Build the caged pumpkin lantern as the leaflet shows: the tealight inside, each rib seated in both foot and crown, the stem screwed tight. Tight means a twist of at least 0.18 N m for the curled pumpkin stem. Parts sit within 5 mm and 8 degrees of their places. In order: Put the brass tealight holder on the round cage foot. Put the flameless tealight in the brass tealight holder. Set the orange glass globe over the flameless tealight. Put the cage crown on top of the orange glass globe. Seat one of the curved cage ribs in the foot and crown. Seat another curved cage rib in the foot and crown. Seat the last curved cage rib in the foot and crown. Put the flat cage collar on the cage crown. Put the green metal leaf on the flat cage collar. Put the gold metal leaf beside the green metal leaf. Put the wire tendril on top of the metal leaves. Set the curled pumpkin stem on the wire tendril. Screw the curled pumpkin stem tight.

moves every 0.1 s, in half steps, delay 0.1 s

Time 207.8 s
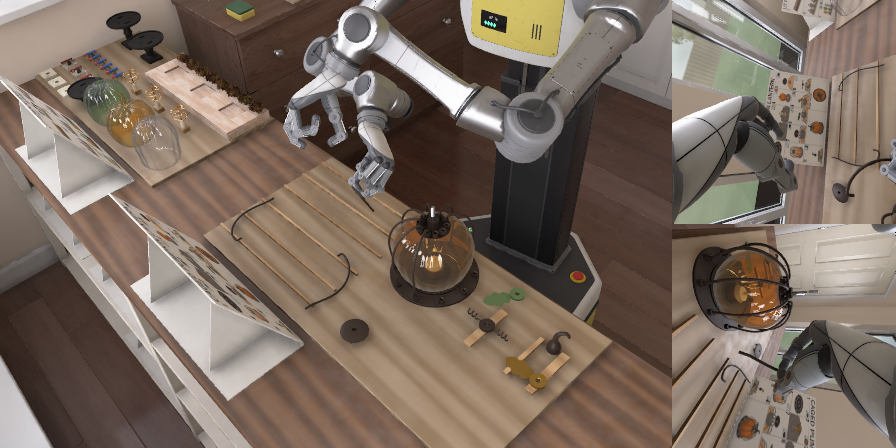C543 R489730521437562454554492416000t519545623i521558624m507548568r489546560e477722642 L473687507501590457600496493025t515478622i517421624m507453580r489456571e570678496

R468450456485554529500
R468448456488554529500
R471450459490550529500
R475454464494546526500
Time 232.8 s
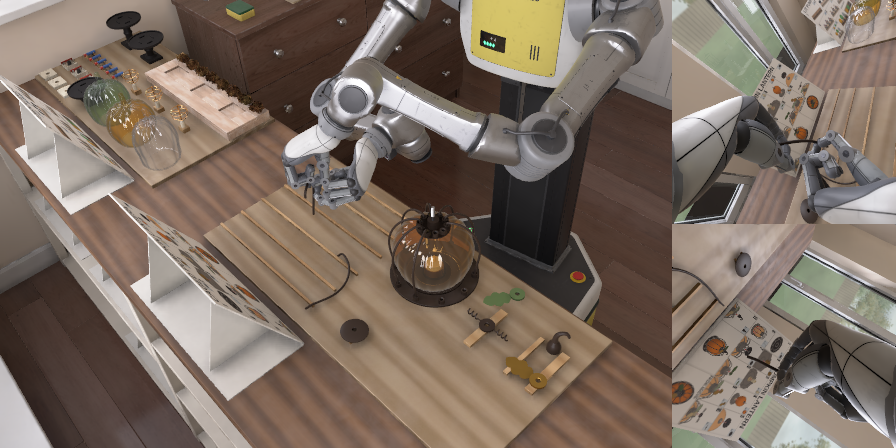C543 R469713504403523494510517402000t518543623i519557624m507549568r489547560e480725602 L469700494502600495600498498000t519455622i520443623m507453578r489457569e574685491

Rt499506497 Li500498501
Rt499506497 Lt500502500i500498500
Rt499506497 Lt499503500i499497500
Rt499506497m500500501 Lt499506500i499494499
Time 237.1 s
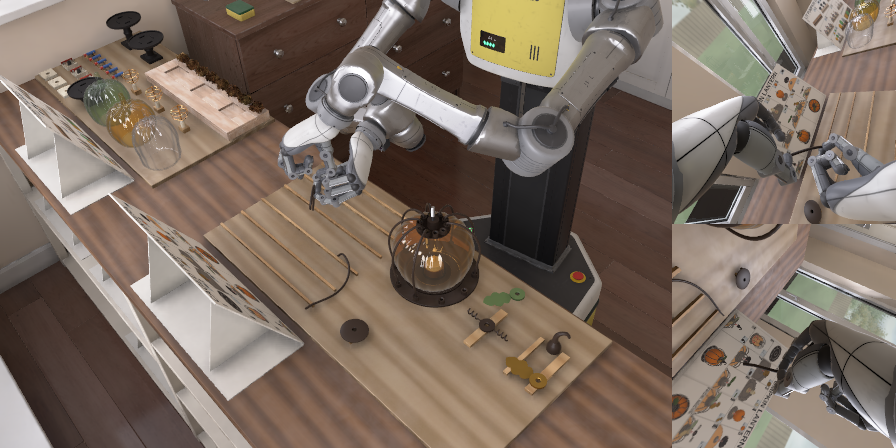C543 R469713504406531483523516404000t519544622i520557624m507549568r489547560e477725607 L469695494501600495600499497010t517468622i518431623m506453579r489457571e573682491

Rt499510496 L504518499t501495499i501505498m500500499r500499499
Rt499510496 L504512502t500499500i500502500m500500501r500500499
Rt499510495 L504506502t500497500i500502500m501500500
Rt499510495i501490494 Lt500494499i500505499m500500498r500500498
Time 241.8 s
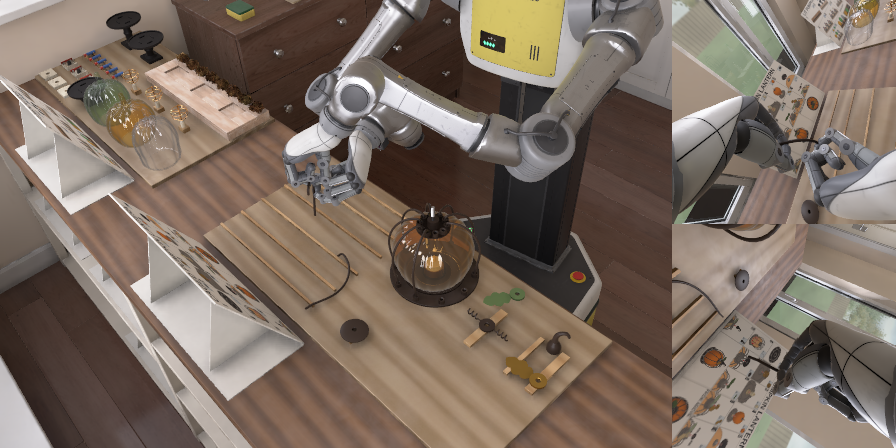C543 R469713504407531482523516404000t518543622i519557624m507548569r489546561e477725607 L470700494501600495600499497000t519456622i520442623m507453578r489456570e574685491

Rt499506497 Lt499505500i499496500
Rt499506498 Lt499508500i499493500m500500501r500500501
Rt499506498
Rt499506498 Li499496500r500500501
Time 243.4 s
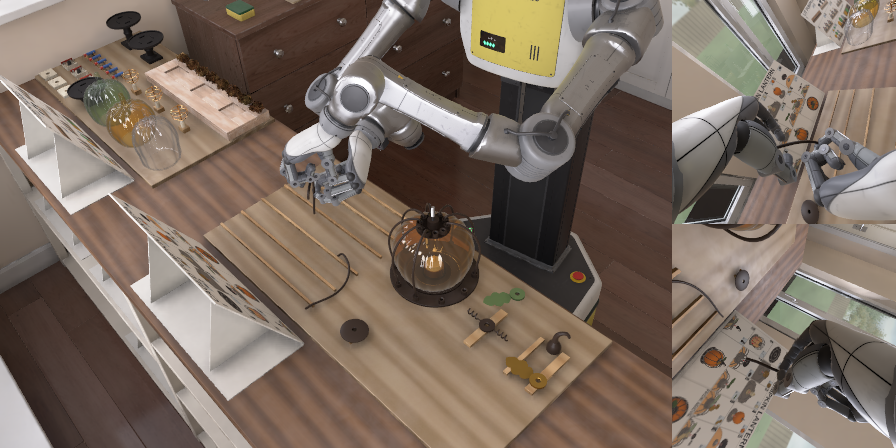C543 R469713504407531482523516404000t518543622i519557624m507548569r489546561e476725607 L470700494501600495600499497014t516471622i518427623m507453580r489456571e574685491

Rt499506498
Rt499506498 Lt500501500
Rt499505498
Rt499505498 L503494500
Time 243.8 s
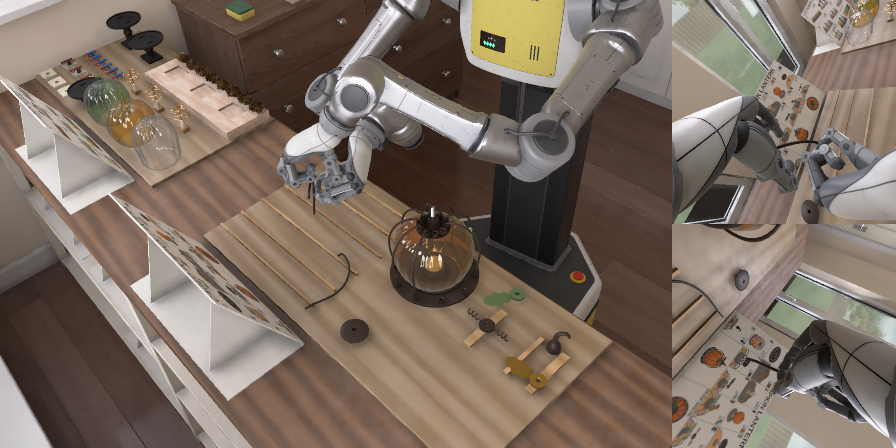C543 R469713504407531482523516404000t518543622i519557624m507548569r489546561e476725607 L470700494501600495600499497025t515478622i517421624m507453580r489456571e574685491

Rt499505497 L501486502
Rt499505497 L503476503
Rt499505498 L504464505
Rt499506498 L503458503
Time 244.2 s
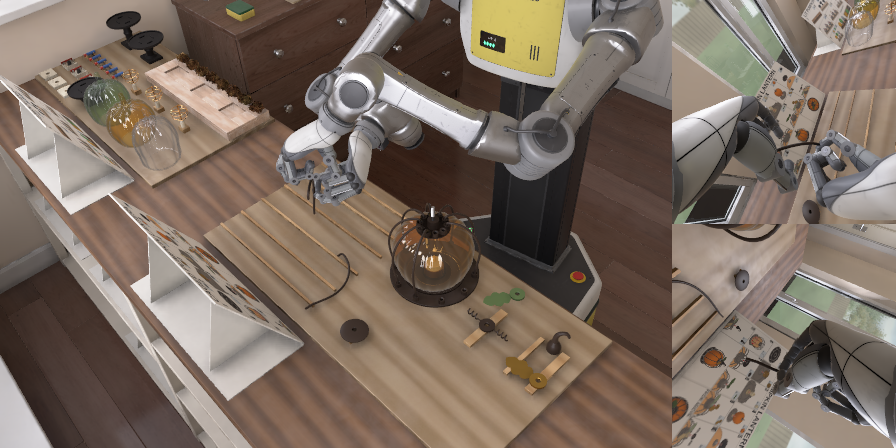C543 R469713504407531483523516404000t518543622i519557624m507548569r489546561e476725607 L469697494501600495600499497025t515478622i517421624m507453580r489456571e574683491

Rt499506498 L503460503
Rt499506498 L503472503
R503498500t499505498 L503484500
Rt499505498
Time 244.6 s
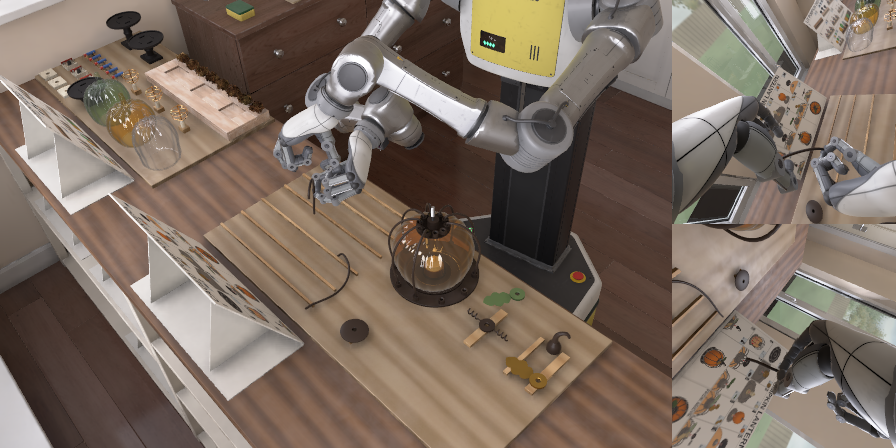C543 R469713504407531482523516404000t518543622i519557624m507548569r489546561e477725607 L470690495501600495600499497025t515478622i517421624m507453580r489456571e572679491

Rt499505498
Rt499505497
Rt499505497
Rt499505498
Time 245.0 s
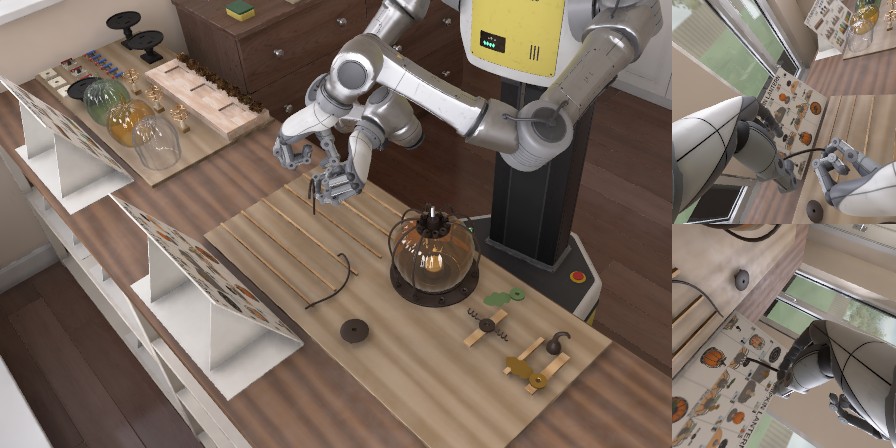C543 R469713504407531483523516404000t518543622i519557624m507548569r489546561e477725607 L469689494501600495600499497025t515478622i517421624m507453580r489456571e572678491

Rt499506498 L503500503t500497500i500503500
Rt499506498 L503506503497498500500t501493500i501507500
Rt499506498 L503512503496494498500t502490500i501510500
Rt499505498 L503516503496492495500t502489500i501510500
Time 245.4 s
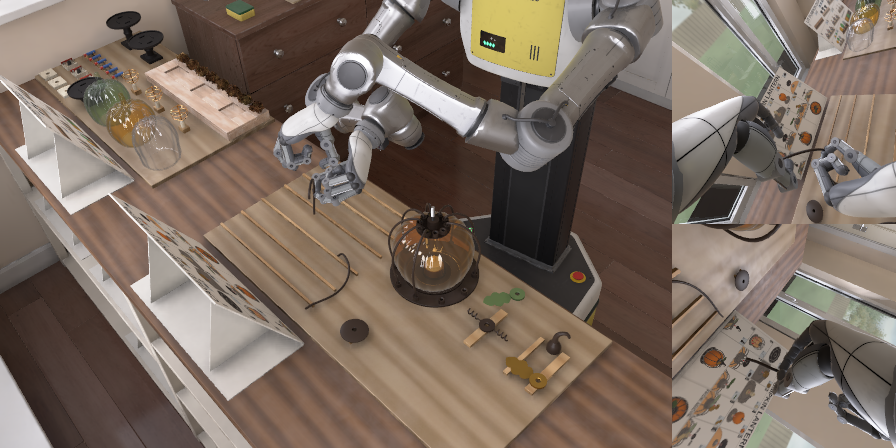C543 R469713504407531482523516404000t518543622i519557624m507548569r489546561e477725607 L469690495501600495600499498021t515476622i517424624m507453580r489456571e572679491

Rt499505498 L501518504495492494500t500497499i500503499
Rt499505498 L501522504493494495500t500501500i500501500
Rt499505497 L503522503495494497500t500499500i500502500
Rt499505497 L506524500i500502500
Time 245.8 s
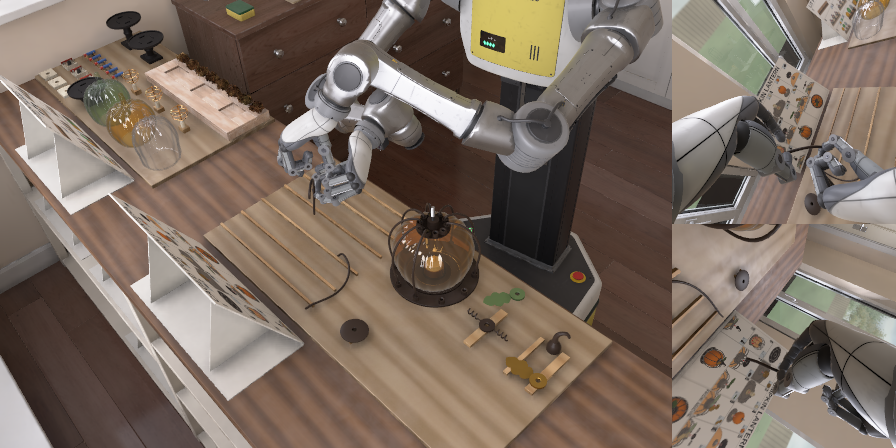C543 R469713504407531483523516404000t518543623i519557624m507548569r489546561e477725607 L469694495505599491600495504010t517468622i518431623m507453580r489456571e571680492

Rt499505498 L506522498t500493499i501506498m500500498r500500498
Rt499506498 L506514498t500499500i500501500m499500501r500500501
Rt499506498 L504506499t500499500i500502500m499500501r500500501
Rt499506498 Lt500501501i500499501
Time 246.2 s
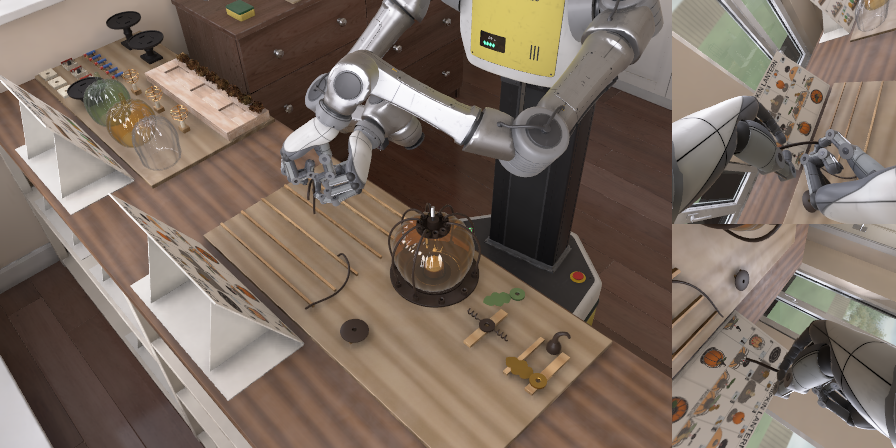C543 R469713504407531482523516404000t518543622i519557624m507548569r489546561e477725607 L470699495506599490600494505004t517464621i519435622m507453579r489456570e572683492

Rt499505498
Rt499505498
Rt499505498
Rt499505498 Lt501497500i500503500
Rt499505497 Lt501495500i500504500
Rt499505497 L501496502t501495500i500505500
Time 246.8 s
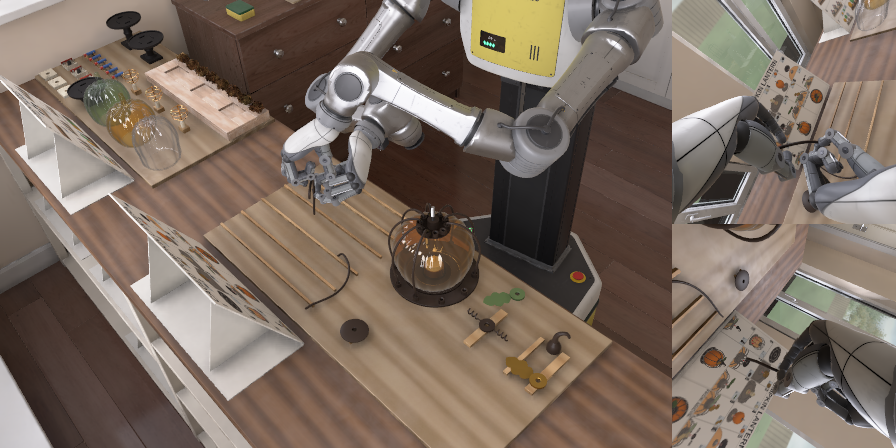C543 R469713504407531482523516404000t518543623i519557624m507548569r489546561e477725607 L470699494506599490600494505005t517465622i519434624m506453580r489456572e572683492

Rt499505498 Lt501495500i500505500
Rt499506498 Lt501495500i501505500
Rt499506498 Lt501495500i501505500
Rt499506498 Lt500499500i500501500
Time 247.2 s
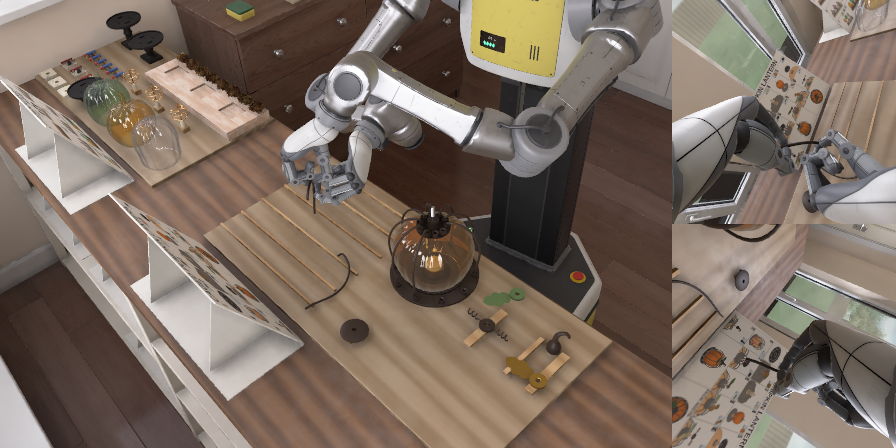C543 R469713504407531482523516404000t518543622i519557624m507548569r489546561e477725607 L470699495506599490600494505000t518459623i519439624m506453580r489456572e572683492

Rt499505498 Lt500496498i500504497m500500499r500500499
Rt499505498 Lt501492496i501508495m500500496r500500497
Rt498505498 Lt501489495i502511494
Rt498505498 Lt501490496i502510495m500500497r500500497
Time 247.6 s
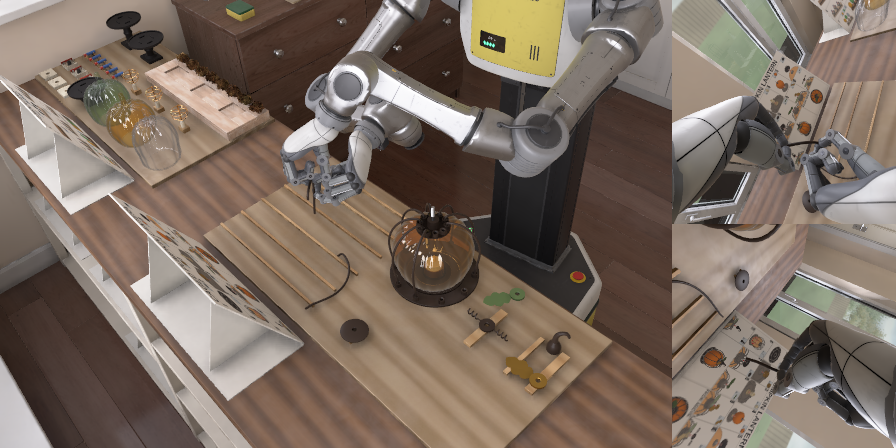C543 R469713504407531482523516404000t518543622i519557624m507548569r489546561e477725607 L470699495506599490600494505000t518457622i519440623m506453579r489456571e572683492

Rt498505498 Lt501490496m500500497r500500497
Rt498505498 Lt501490496m500500497r500500497
Rt498505498 Lt501490496m500500497r500500497
Rt498505498 Lt501490496m500500497r500499497
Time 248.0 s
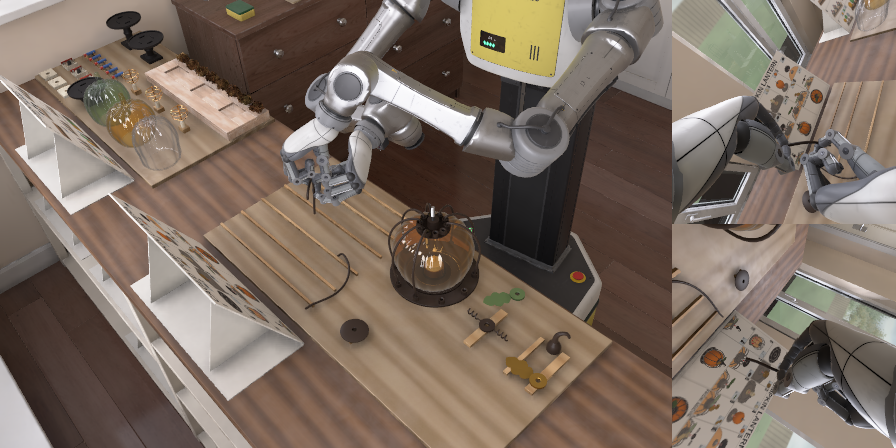C543 R469713504407531482523516404000t518543622i519557624m507548569r489546561e477725607 L470699495506599490600494505000t518457622i519441623m507453574r489456567e572683492

Rt498505498
Rt498505498 Lt501490496m500500497r500499497
Rt498505498 Lr500502500
Rt498505498
Rt498505498
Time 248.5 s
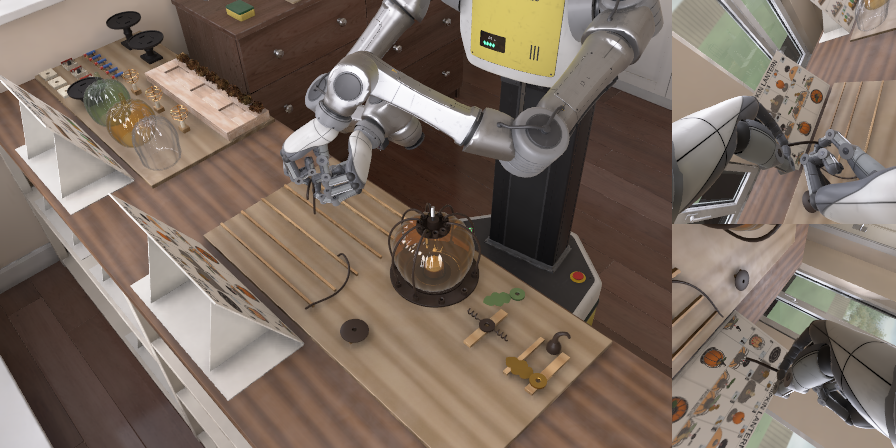C543 R469713504407531482523516404000t518543622i519557624m507548569r489546561e477725607 L470699495506599490600494505000t518457622i519441623m507453570r489456563e572683492

Rt498505498 Lr500502501
Rt498505498
Rt498505498 Lr500502501
Rt498505498
Rt498505498
Rt498505498
Rt498505498
Rt498505498
Rt498505498
Rt498505498
Rt499503499i500497499
R503498500501502502500t500501500i500499500
Rt500499500i500501500
R503498500500500500500
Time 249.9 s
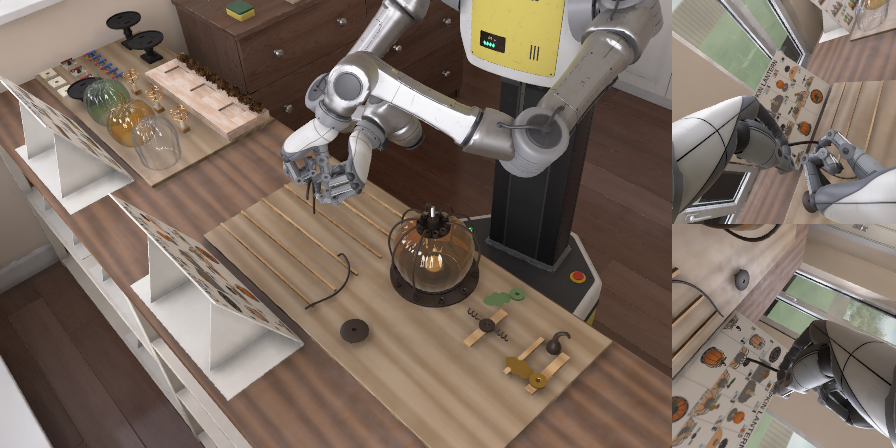C543 R469713504406531483523516404000t518543623i519557624m507548569r489546561e477725607 L470699495506599490600494505000t518457622i519441623m507453570r489460565e572683492

Rt500498500i500502500
Rt500497500i500503500m500500502r500499502
R510496502t499494500i499506500r500499504
R522492505t499492500i499508500m500500502r500499506
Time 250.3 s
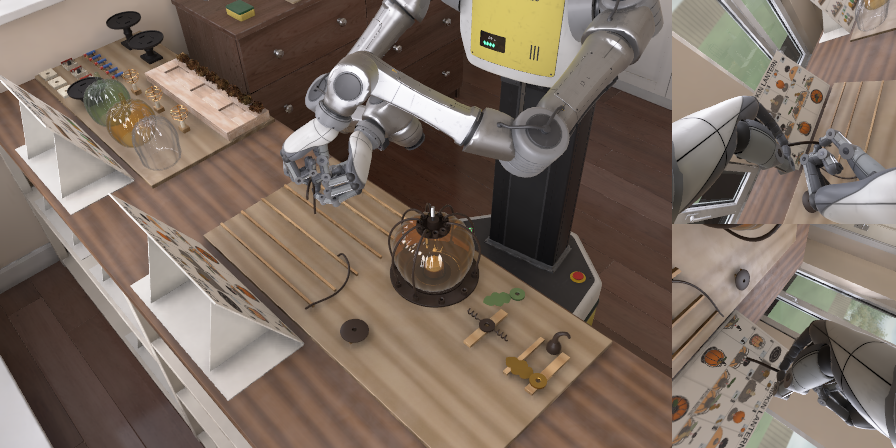C543 R469713504406531483523516404000t518541623i519559624m507548570r489546562e477725607 L470699495506599490600494505000t518457622i519441623m507453570r489460565e572683492

R536490506500498497500i499507500m499500506r500499506 L499498496500502500500
R544492505502496490500m499500506r500499505 L488496486498504501500
R538502499504494481500m499500506r500499504 L489488468496512501500
R519520489508492467500m500500502 L500474445490524501500
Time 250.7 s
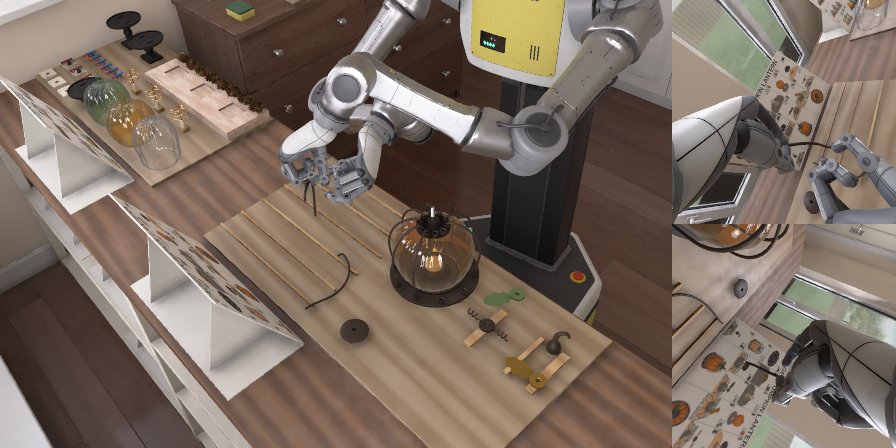C543 R476712505408534482525516404008t517534623i518568624m507548576r489544569e479726604 L468699493506599490600494504000t518457622i519441623m507453570r489460565e571682493

R504538481512490456500m500500502 L516460426488532502500
R493548477514488449500 L531452419487538503500
R488552476516486447500 L544452419487542503500
R484552475517486446500m500499501 L550452423490546503500
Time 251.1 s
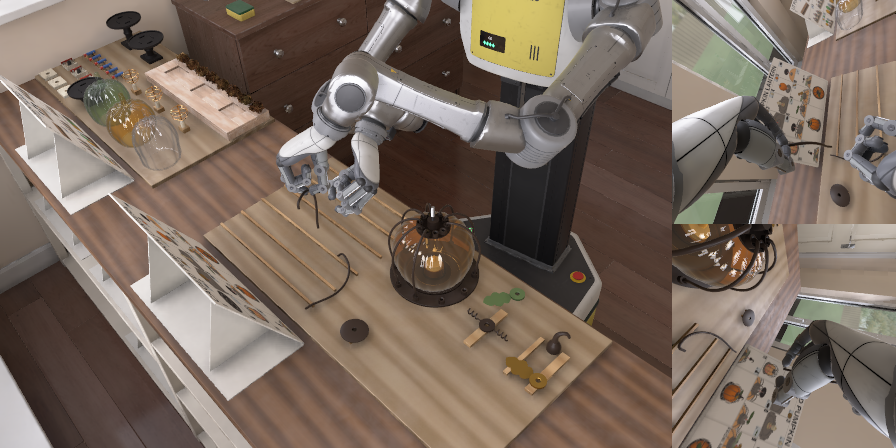C543 R478721501424562480536515408008t517533623i518569624m507548578r489543571e480727603 L470692478502598481598494481000t518457622i519441623m507453570r489460565e574674488

R482554473517486446500m500499501 L554456428490550503500
R481556471520486446500m500499501 L558458433491552502500
R480556473521486448500m500500501 L559466440493554501500
R480556473521486448500 L561474448494560500500
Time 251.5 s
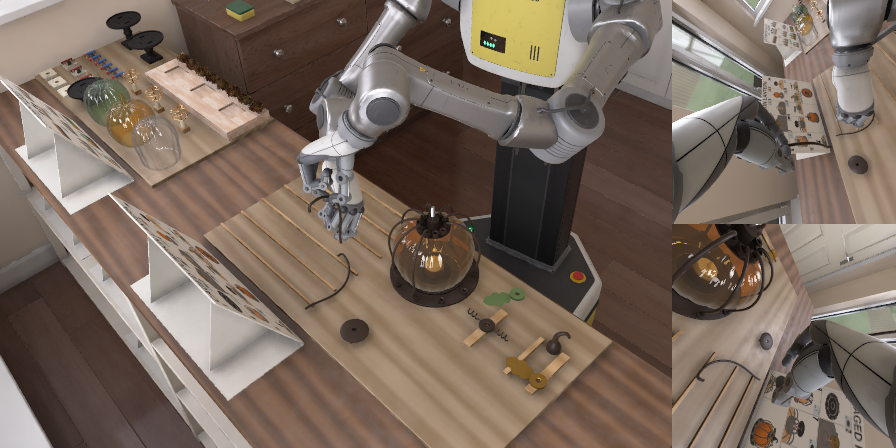C543 R475735495456589485551511415008t517533623i518568624m507547580r489543571e479724600 L481683461491596474585494447000t519457622i519441623m507453570r489460565e582666482

R481562471523486449500 L566486460496562498500
R481566471524486451500 L568494472496562495500
R486572478522488455500 L568508482496562495500
R491576486518492466500 L569520492496562495500
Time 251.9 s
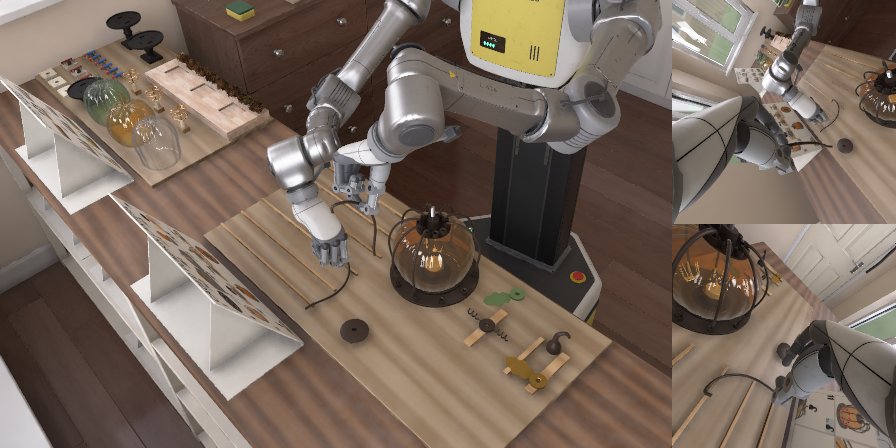C543 R472750489493600501563505422008t517533623i518568624m507547580r489543571e479715589 L494679452479595477553491416000t519457622i519441623m507453570r489460565e585660480

R498570494512494480500 L572530502498562494500e512494495
R503552500505498490500 L576540512498560494500e531494484
R505530506 L576552522496556495500e552502477
L577562529497550497500e560506472
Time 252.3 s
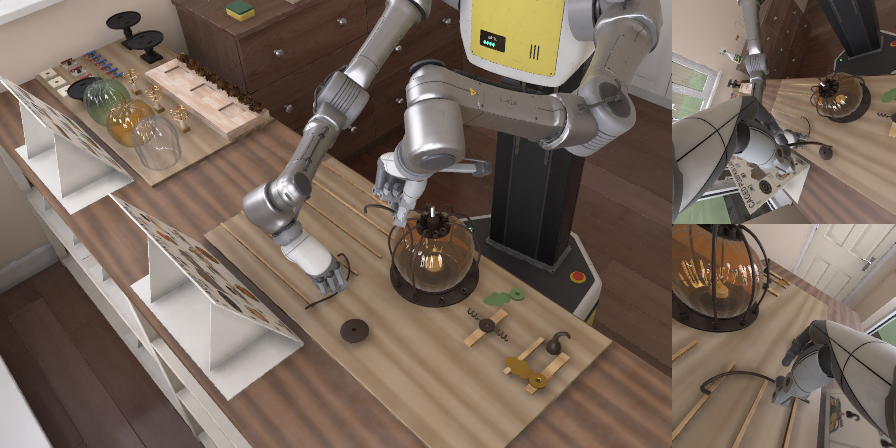C543 R472765487512599511567500426008t517533623i518568624m507547580r489543571e485706576 L509686451472595485509487401000t519457622i519441623m507453570r489460565e592659476

L574568535500546497500e560510475
R501498504500500500500 L574576537502542499500e560518481
L569578538503538500500e558530485
L569580541503534500500e553542489
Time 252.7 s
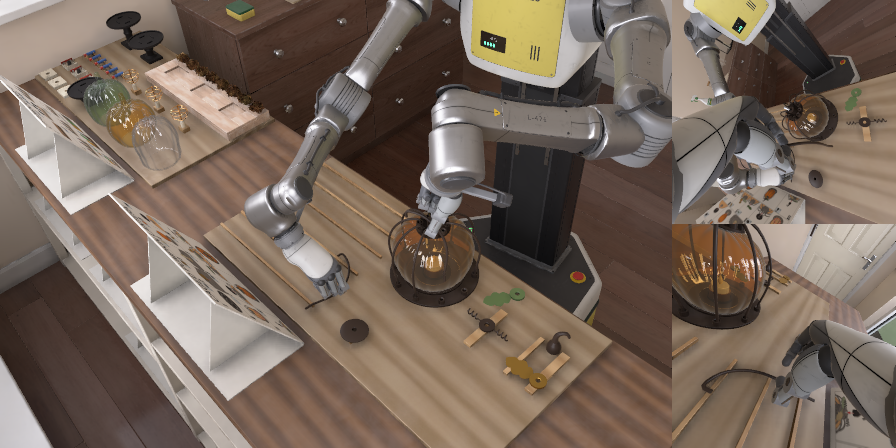C543 R472766487512599511567500426008t517533623i518568624m507547580r489543571e485707576 L524700458468594494474485405000t519457622i519441623m507453570r489460565e609662470

Re502494490 L566584544503532500500e549548493
L563586546503530500500e547554497
L556582547504526499500e540552500
L550578547506522500500e537548503
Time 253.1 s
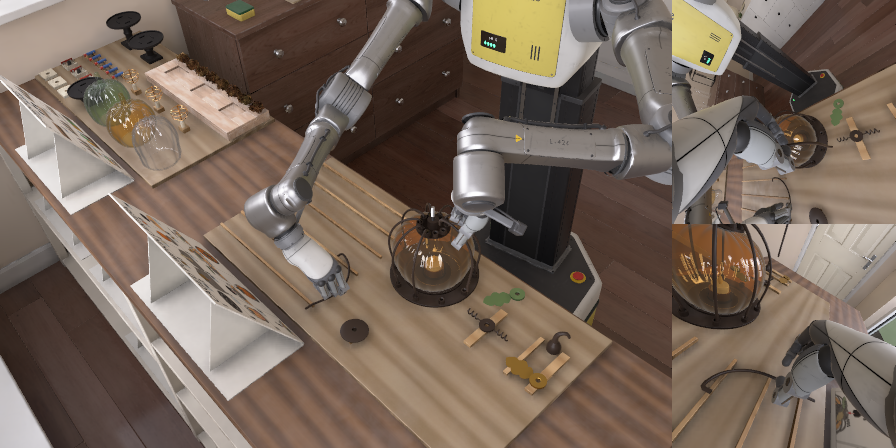C543 R472767487512599511567500426008t517533623i518568624m507547580r489543571e485707576 L538718467465594503452485413000t519457622i519441623m507453570r489460565e623672468

L540570542504518502500e527540504
L524552532503512500500
L508530522502506499500
L502512512
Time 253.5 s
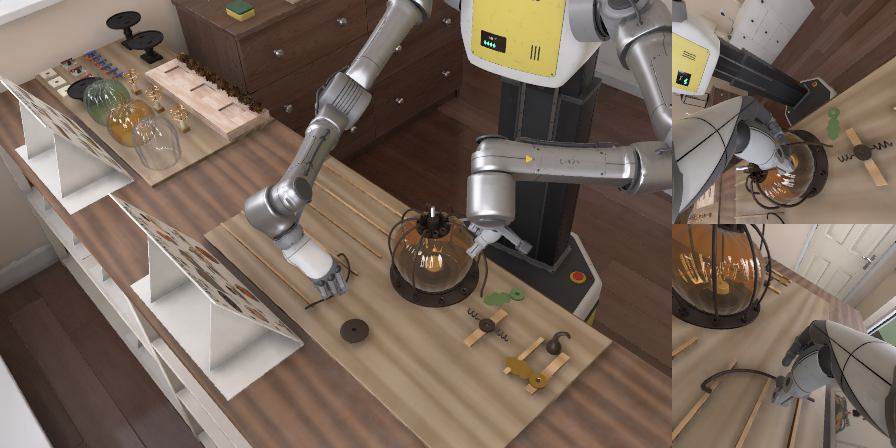C543 R472766487512599511567500426008t517533623i518568624m507547580r489543571e485706576 L546733475465593510441487420000t519457622i519441623m507453570r489460565e630680469

hold
hold
hold
hold
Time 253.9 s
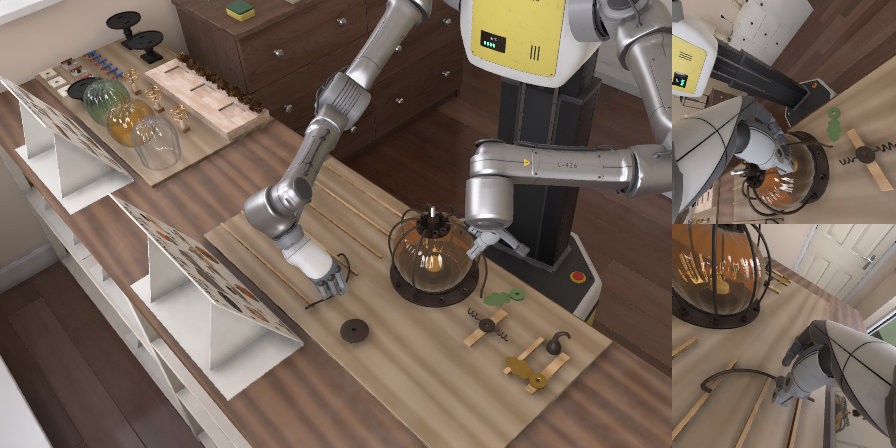C543 R472766487512599511567500426008t517533623i518568624m507547580r489543571e485706575 L547735477466593511440487421000t519457622i519441623m507453570r489460565e630681469

L498496504
R501496507
L498498504
hold
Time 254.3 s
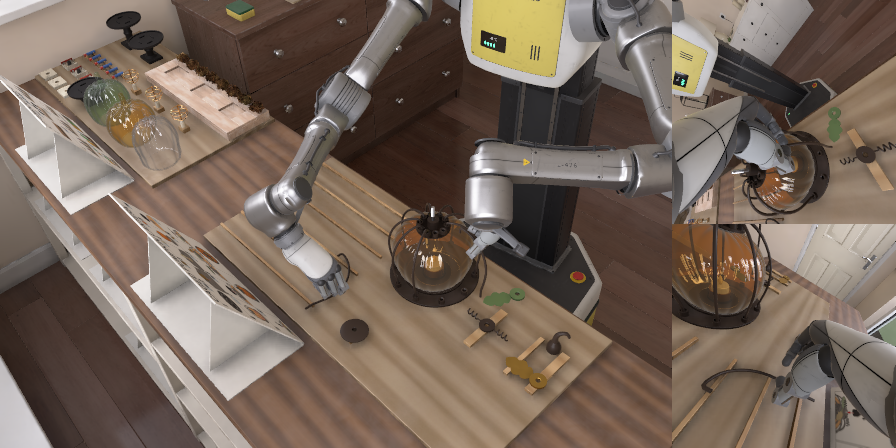C543 R472766487512599511567500426008t517533623i518568624m507547580r489543571e485707576 L546734477466593511441487421000t519457622i519441623m507453570r489460565e630681469

hold
hold
R503504503 L496500508
R504512505 L490502516503500500500
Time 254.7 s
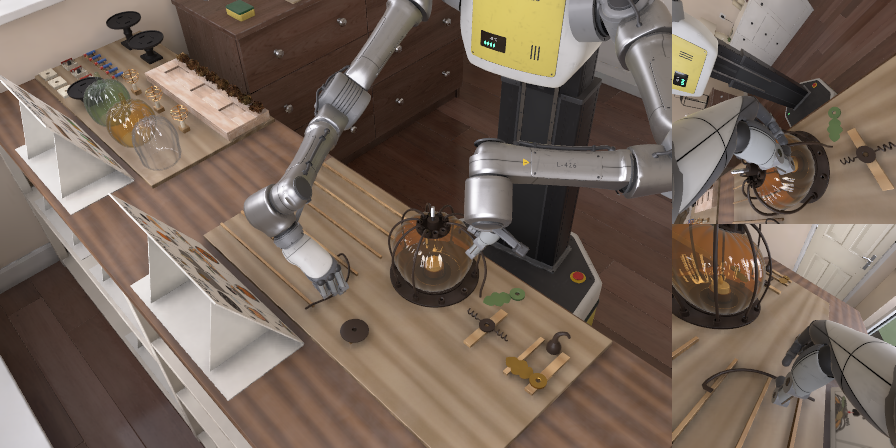C543 R472766487512599511567500426008t517533623i518568624m507547580r489543571e485707576 L546734477466593511441487421000t519457622i519441623m507453570r489460565e630681469

R504522507 L481504524
R504530507 L475508529504498499500
R504526507 L475508529
R504516507 L480508522503498500500
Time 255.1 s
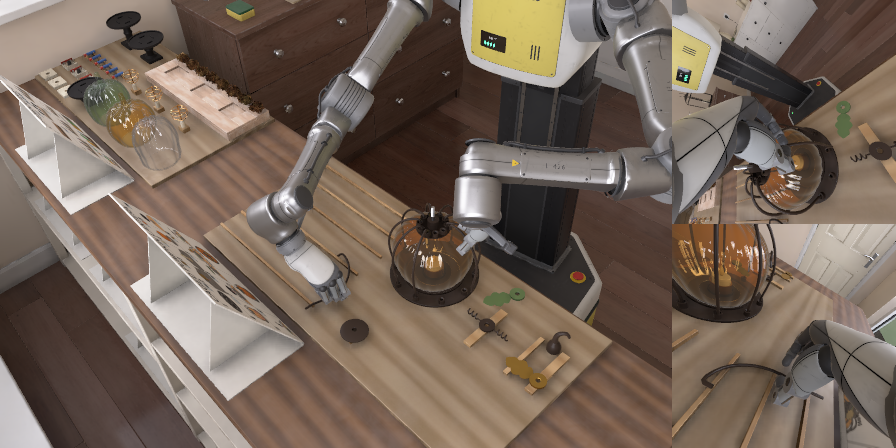C543 R473772487512599511567500426008t517533623i518568624m507547580r489543571e487707574 L542736482466593513441490420000t519457622i519441623m507453570r489460565e626683469

R504508507 L487504516
L493502511
hold
hold
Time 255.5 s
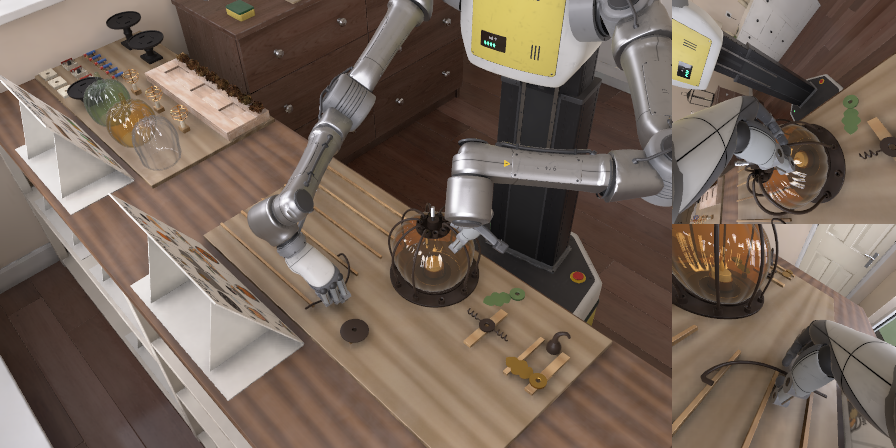C543 R472774488512599511567500426008t517533622i518568624m507547580r489543571e488707574 L539737485466593514442490419000t519457622i519441623m507453570r489460565e624685470

hold
L501500502
Ri499499500 L501502502
L501506502
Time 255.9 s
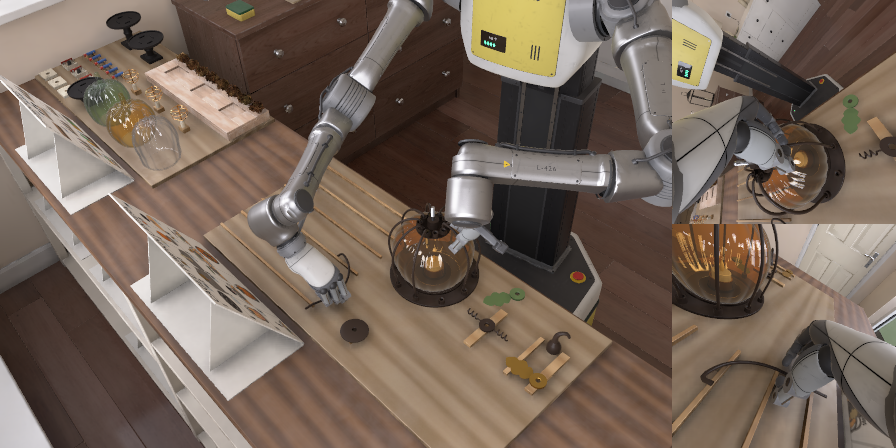C543 R472774488512599511567500426008t517533622i518568623m507547580r489543571e488707574 L539738484466593514442490419000t519457622i519441623m507453570r489460565e624685470

L501510502501500502500
Rt500501500 L501512502
L501512502
hold
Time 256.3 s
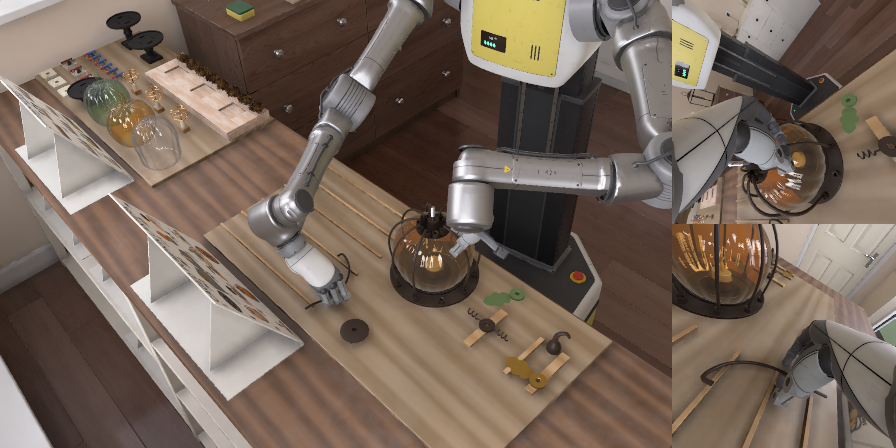C543 R472774488512599511567500426008t517533622i518568623m507547580r489543571e488707574 L539740484465593514442491419000t519457622i519441623m507453570r489460565e624686470

L500502503
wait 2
Rt500502500i500498501 L500500503t501493497i501507496r500501501
Rt501505500i501495500 Lt500498499i500503499
Lt500501500i500499500r500499500
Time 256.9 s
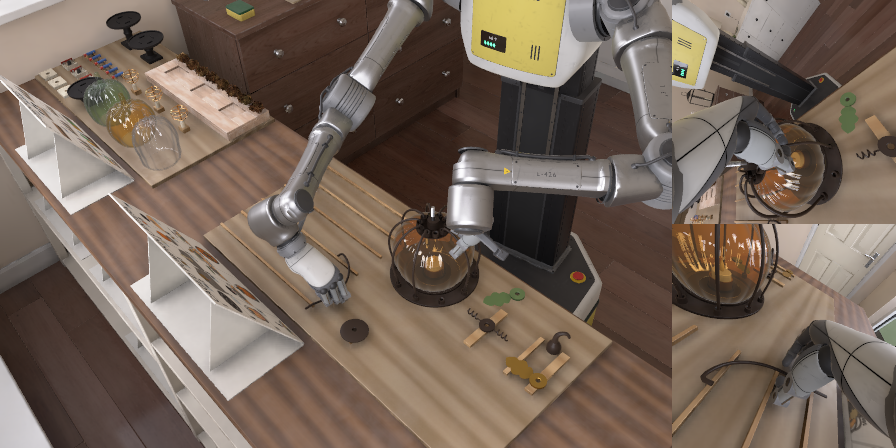C543 R473774487512599511567500426008t517534622i518568624m507547580r489543571e488707574 L539741484465593514442491419000t519457622i519441623m507453570r489460565e624687471

Rt501505500i501495500 Lr500499499
R504502507t501505500i500495500 L501496502i500499500
Rt501505500i500495500 L501494502t500501500i500499500
Rt501506500i500495500 L506482500t500503500i500497500
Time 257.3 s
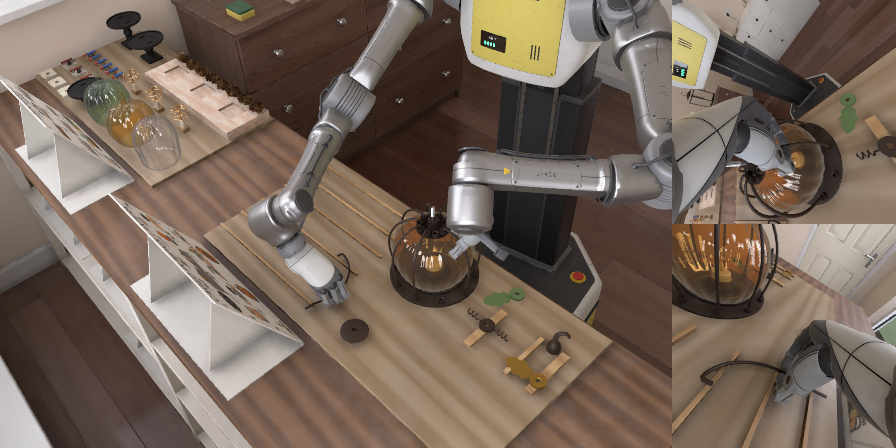C543 R472774487512599511567500426001t517537623i519564624m507547580r489543571e488707574 L540741484465593514442491419000t518458622i519439624m507453570r489460565e624687471

Rt501506500i500495500 L510466499499502498500t499508500i499493500m500500502r500499502
Rt501506500i501495500 L508448506493508501500t498510500i498490500m500500506r500498504
R505502506t501506500i501495500 L500436518487514506500t498512500i498489500m500500507r500498505e494462492
R505500506t500503499i500498499 L481436540478524511500t498512500i499489500m500500507r500498504e475460495
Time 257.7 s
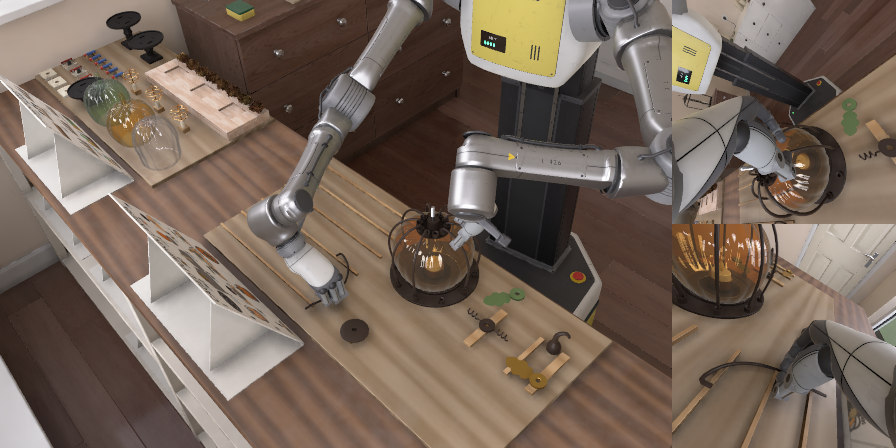C543 R472773488512599511567500426000t518540623i519559624m507547580r489543571e487707574 L541733485465593512439487422008t517467622i518431624m507453573r489458567e625683470

R505496506t501507497i501495497m500500498r500500499 L464446554470534515500t498510500i499491500m500500505e457466499
R505490506t501506497m500500497r500500497 L456454563467538517500r500499502
R505482506t501507497m500500496 L453456566469538519500
R506468508i500496498m500500497r500500497 L453458566471536522500
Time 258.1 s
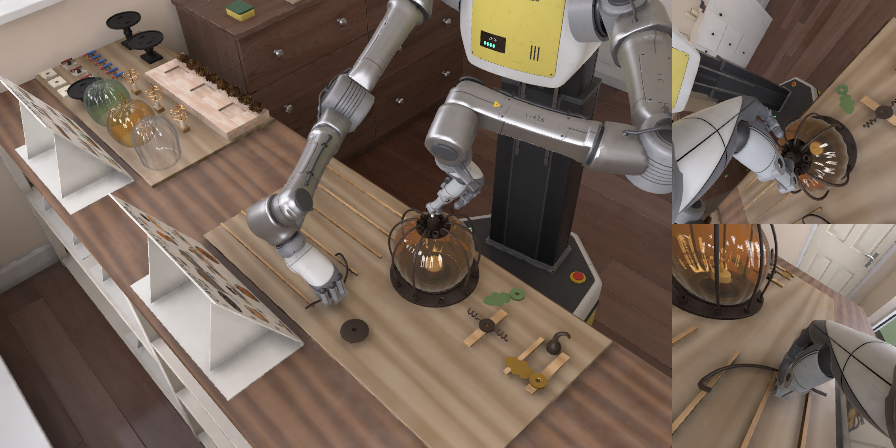C543 R472772487512599511567500426000t518542622i520557623m507547578r489543569e487707574 L532721495456590502424464445025t515478622i517420624m507453580r489457571e619675469

R506450508502502499500t500507498i500495498m500500497r500500497 L455460564472538526500
R508432512511506491500t501508497i501494497m500500497r500500497 L455460564475538529500
R514424517520512480500t501509497m500500497r500501497 L455464562478536529500
R518430521529516473500t501509496i502492496m500500497r500501497 L450476555479534528500
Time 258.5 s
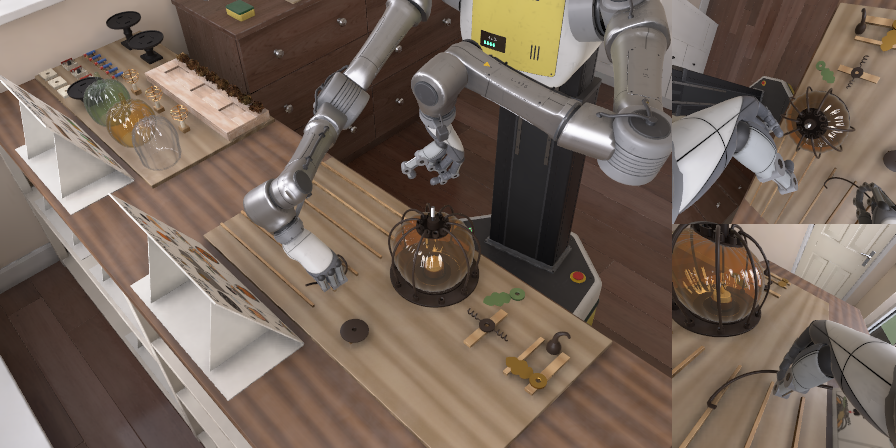C543 R474761489517597516565501424000t518543623i520557623m507547574r489544566e484707577 L521712509439580499423441477026t515478622i517420624m507453580r489456572e608672471

R520442527536520465500t501510496i502491495m500500497 L446490548484530524500
R523452530536522459500t501510496i501490495m500500497r500501498 L455502530490518516500
R524456532536522456500t501511495m500501497r500501498 L469512516495508510500
R526460533535522455500 L485510507
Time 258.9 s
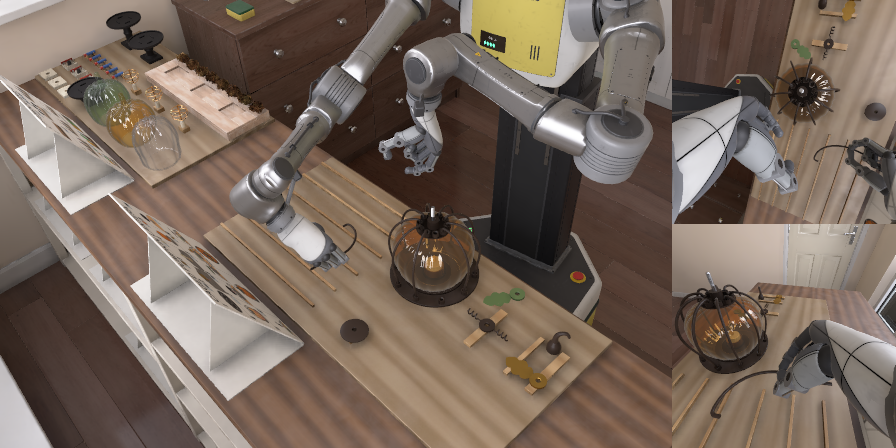C543 R479749495545583534553506416000t518543623i520557624m507547570r489545563e483701574 L510711517429570503430429498026t515478622i517420624m507453580r489456572e599672474

R527460535532522454500t501511495m500501498r500501498
R527462538529522454500t501511495i502490494 L501498502501500502500
R527462538528520453500t501511495r500501499
R527464538526520450500t501511495
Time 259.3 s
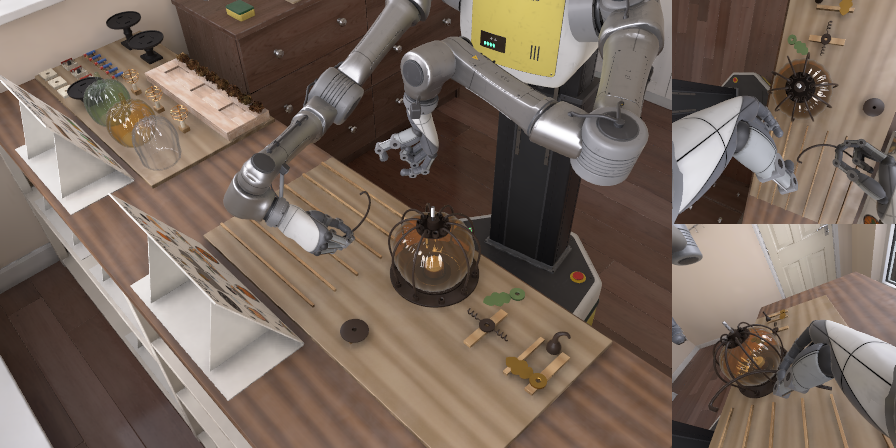C543 R485740502574554540541511410000t518543623i519557624m507548568r489546561e481704577 L509712518428569503431428498026t515478622i517420624m507453580r489456572e598674474

R528466536524522448500t501511495
R527470535522522452500t501511495e502564556
R523472533518518456500t501511495
R516478525513514466500t501511495
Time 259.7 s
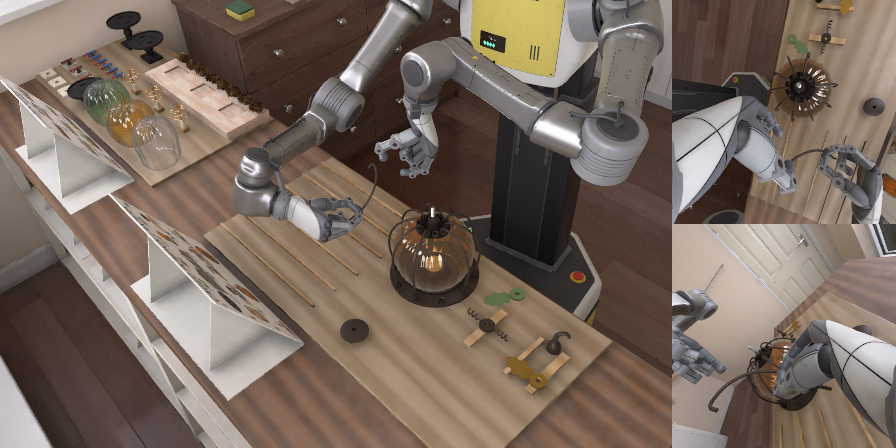C543 R491732509592518534532514406000t518543623i519557624m507548568r489547560e481718589 L509712518428569503431428498026t515478622i517420624m507453580r489456572e598674474

R513484515508510475500t501511495
R509492508504506486500t501511495
Rt501511495
R503498503500500497500t501511495
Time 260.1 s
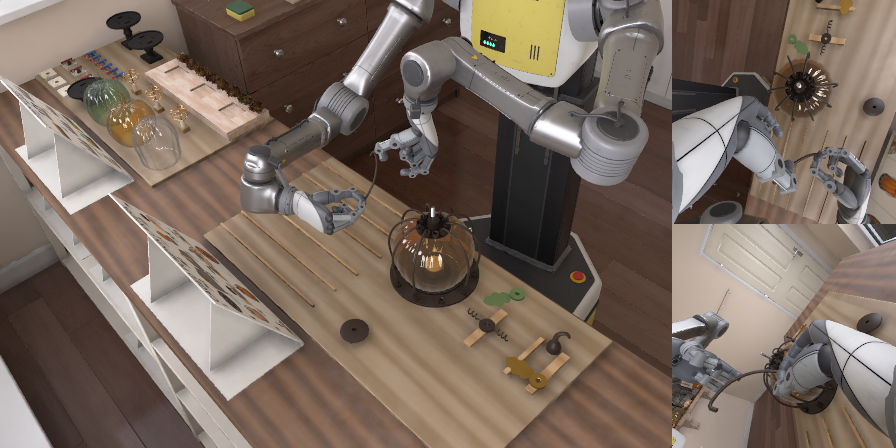C543 R493728512596502528528514405000t518543623i519557624m507548568r489547560e484726597 L509712518428569503431428498026t515478622i517420624m507453580r489456572e598674474

Rt500511495
Rt500511495
Rt500511495
R504498499t500511495 L503498500
R503500497t500511495 L504500499
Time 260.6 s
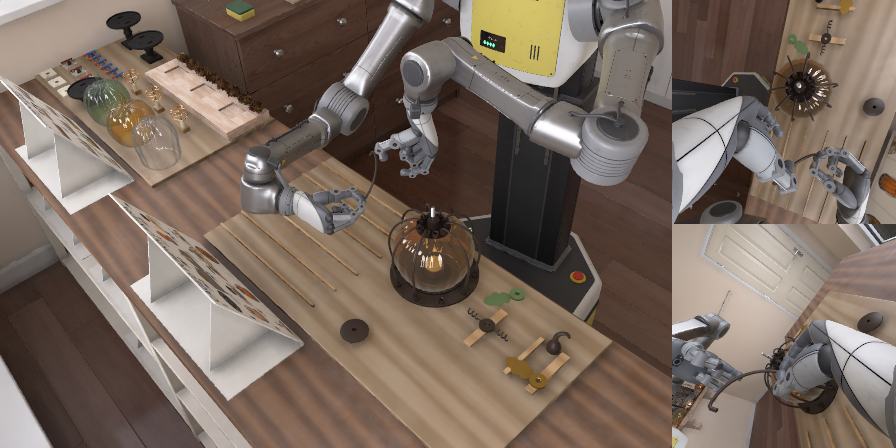C543 R493728512596501528528514405000t518543623i519557624m507548568r489547560e484726597 L509712518428569503431428498026t515478622i517420624m507453580r489456572e598674474

Rt500511495
Rt500511495
Rt500511495
Rt500511495
R503498503498502501500t500511495 L500498503500498500500t500496500i500504500
R503496503497506503500t500511495 L495500504503494497500t501493500i501507500
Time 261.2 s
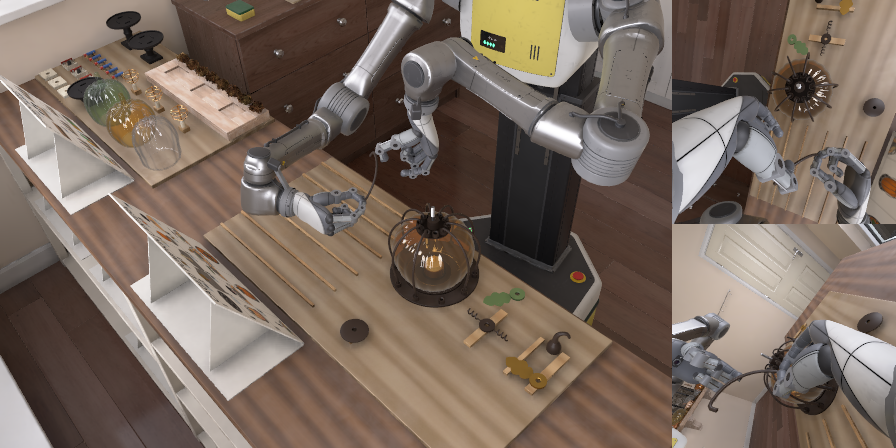C543 R493729512596501528528514405000t518543623i519557624m507548568r489547560e484726596 L509712518428569503431428498026t515478622i517420624m507453580r489456572e599674474

R501496502494510505500t500511495 L488504505507490496500t501490500i501510500
R500498503491514505500t500511495 L483506504509488495500t501490500i501510500
R500498503491514505500t500511495 L481508503509486495500t500498500i500503499r500500499
R500498503491514505500t500511495 L481510503507486496500t500501500i500501500r500501500
